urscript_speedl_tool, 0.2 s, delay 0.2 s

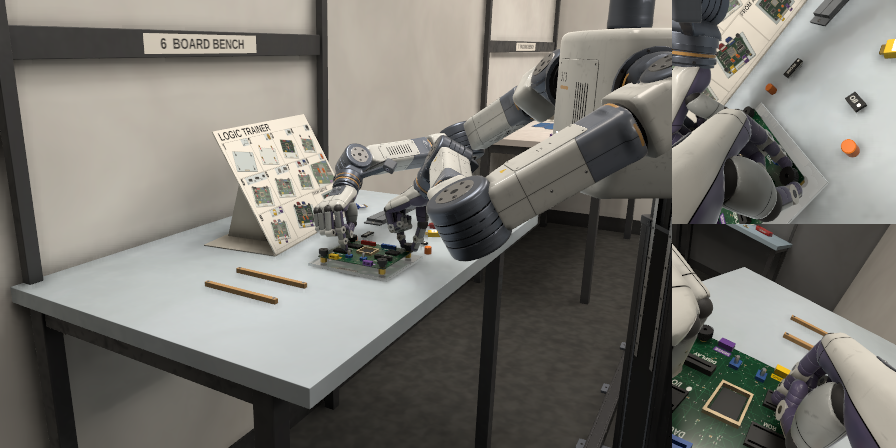R 14 398 1262, 8 93 -37, -51 -28 -81, 0, tips 21 44 80, 17 47 124, 6 43 75, -10 40 66, -22 39 60. L 153 394 1265, 0 100 0, 69 0 -73, 7, tips 15 -31 124, 15 -61 125, 6 -45 63, -11 -43 56, -22 -42 51. Base. Camera 433, 0 27 96, 100 0 0

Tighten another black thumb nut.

speedl(in_tool([0.000, 0.000, 0.000, 0.00, 0.00, 0.00]), a=5) # right
rq_move(255) # right
set_thumb([0.000, 0.000, 0.000]) # right
set_index([0.000, 0.000, 0.000]) # right
set_middle([0.000, 0.000, 0.000]) # right
set_ring([0.000, 0.000, 0.000]) # right
set_little([0.000, 0.000, 0.000]) # right
speedl(in_tool([-0.006, 0.000, 0.002, 0.00, 0.00, 0.00]), a=5) # left
rq_move(255) # left
set_thumb([0.000, 0.000, 0.000]) # left
set_index([0.000, 0.000, 0.000]) # left
set_middle([0.000, 0.000, 0.000]) # left
set_ring([0.000, 0.000, 0.000]) # left
set_little([0.000, 0.000, 0.000]) # left
set_base([0.000, 0.000, 0.00])
